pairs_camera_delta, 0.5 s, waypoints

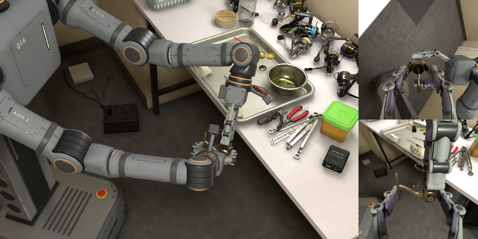R 106 87 1222, 26 -17 95, 95 24 -22, 80. L 135 47 1201, -18 96 23, -27 18 -95, 54. Camera 1037, -1 -69 -73

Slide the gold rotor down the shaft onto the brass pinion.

R: position x=-1 y=-1 z=+0 rotation rx=-0.2 ry=+0.1 rz=-0.5 grip=-6 | L: position x=-1 y=+6 z=+1 rotation rx=+0.1 ry=+0.1 rz=-0.1 grip=-4
